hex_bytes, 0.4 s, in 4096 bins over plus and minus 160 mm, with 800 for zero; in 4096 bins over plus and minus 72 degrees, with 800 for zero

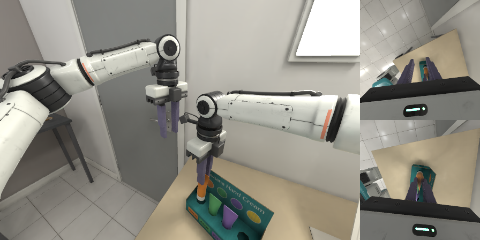R 79 366 311, 0 100 0, 73 0 69, 18. L -38 239 401, -1 100 1, 72 0 69, 40. Base. Camera 1396, 0 44 90, 100 0 0

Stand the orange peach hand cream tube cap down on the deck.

7F7809867800800800E64800800800800800800AF8800800800
